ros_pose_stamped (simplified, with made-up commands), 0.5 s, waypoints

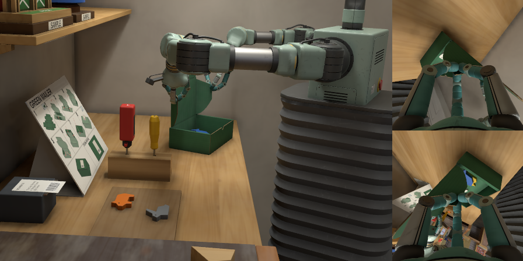R 580 -174 1054, 18 54 -82, -98 3 -19, 5, tips 0 -11 144, 8 5 144, -11 5 144. L 573 119 1057, 25 -51 -82, 94 -6 32, 1, tips 0 9 143, 8 -1 142, -7 -6 144. Base. Camera -312 1636 1438, 45 -85 -27, -88 -48 5
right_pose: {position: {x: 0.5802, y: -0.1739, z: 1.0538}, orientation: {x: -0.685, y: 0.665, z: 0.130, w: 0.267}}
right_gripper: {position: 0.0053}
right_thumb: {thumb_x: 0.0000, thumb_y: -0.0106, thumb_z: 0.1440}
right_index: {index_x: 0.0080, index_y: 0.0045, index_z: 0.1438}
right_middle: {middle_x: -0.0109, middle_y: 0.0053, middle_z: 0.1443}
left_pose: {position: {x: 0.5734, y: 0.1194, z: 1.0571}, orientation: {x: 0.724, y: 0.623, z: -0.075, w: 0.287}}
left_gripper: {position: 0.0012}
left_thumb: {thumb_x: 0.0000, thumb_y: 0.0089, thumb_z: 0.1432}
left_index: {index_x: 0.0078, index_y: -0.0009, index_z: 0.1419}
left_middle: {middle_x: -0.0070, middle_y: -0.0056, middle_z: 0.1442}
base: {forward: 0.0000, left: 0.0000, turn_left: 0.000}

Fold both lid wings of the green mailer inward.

right_pose: {position: {x: 0.5726, y: -0.1570, z: 1.0530}, orientation: {x: -0.549, y: 0.782, z: 0.170, w: 0.242}}
right_gripper: {position: 0.0000}
right_thumb: {thumb_x: 0.0000, thumb_y: -0.0018, thumb_z: 0.1397}
right_index: {index_x: -0.0041, index_y: -0.0025, index_z: 0.1362}
right_middle: {middle_x: 0.0032, middle_y: -0.0020, middle_z: 0.1364}
left_pose: {position: {x: 0.5544, y: 0.0980, z: 1.0532}, orientation: {x: 0.593, y: 0.749, z: -0.117, w: 0.272}}
left_gripper: {position: 0.0100}
left_thumb: {thumb_x: 0.0000, thumb_y: -0.0061, thumb_z: 0.1343}
left_index: {index_x: -0.0119, index_y: 0.0034, index_z: 0.1300}
left_middle: {middle_x: 0.0162, middle_y: 0.0114, middle_z: 0.1239}
base: {forward: -0.0001, left: -0.0005, turn_left: 0.000}
